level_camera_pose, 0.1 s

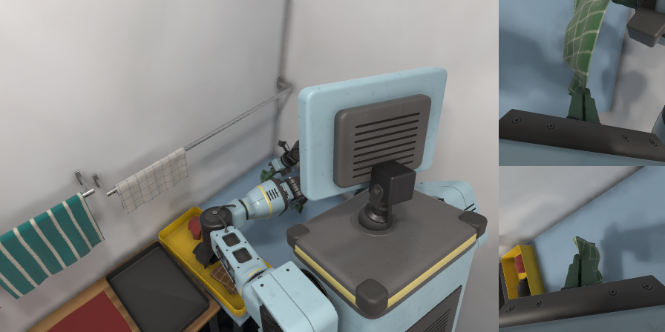R 103 976 942, -56 82 11, 71 40 59, 2. L 211 965 803, 17 85 49, 69 -46 56, 2. Base. Camera 1099, 2 70 72, 100 -2 0
R526744485444582511571540559002 L553741451517585549569454556002 B500500500

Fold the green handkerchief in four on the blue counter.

R526744485444582511571540559005 L553741451517585549569454556003
